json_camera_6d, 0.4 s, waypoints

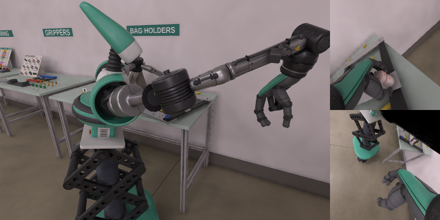R 307 33 531, 18 98 7, -41 0 91, 44, tips 15 17 124, 24 76 125, 6 77 126, -10 40 66, -22 39 60. L 138 -30 1323, 3 93 38, -61 32 -73, 44, tips 15 -17 124, 24 -76 125, 6 -76 125, -10 -40 66, -22 -39 60. Base. Camera 545, -2 -92 -38
{"right": {"position": [0.307, 0.033, 0.531], "rotation": [-0.896, 0.192, -0.400, -0.407, 0.005, 0.913], "gripper": 0.044, "thumb": [0.015, 0.017, 0.124], "index": [0.024, 0.076, 0.125], "middle": [0.006, 0.077, 0.126], "ring": [-0.010, 0.040, 0.066], "little": [-0.022, 0.039, 0.060]}, "left": {"position": [0.138, -0.030, 1.323], "rotation": [0.794, 0.209, -0.570, -0.607, 0.317, -0.729], "gripper": 0.044, "thumb": [0.015, -0.017, 0.124], "index": [0.024, -0.076, 0.125], "middle": [0.006, -0.076, 0.125], "ring": [-0.010, -0.040, 0.066], "little": [-0.022, -0.039, 0.060]}, "base": [0.000, 0.000, 0.000]}

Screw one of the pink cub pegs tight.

{"right": {"position": [0.307, 0.033, 0.531], "rotation": [-0.896, 0.186, -0.403, -0.410, 0.002, 0.912], "gripper": 0.044, "thumb": [0.015, 0.017, 0.124], "index": [0.024, 0.076, 0.125], "middle": [0.006, 0.077, 0.126], "ring": [-0.010, 0.040, 0.066], "little": [-0.022, 0.039, 0.060]}, "left": {"position": [0.137, -0.029, 1.322], "rotation": [0.950, -0.131, 0.283, 0.312, 0.364, -0.878], "gripper": 0.045, "thumb": [0.015, -0.017, 0.124], "index": [0.024, -0.077, 0.125], "middle": [0.006, -0.075, 0.125], "ring": [-0.010, -0.040, 0.066], "little": [-0.021, -0.039, 0.060]}, "base": [0.000, 0.000, 0.001]}
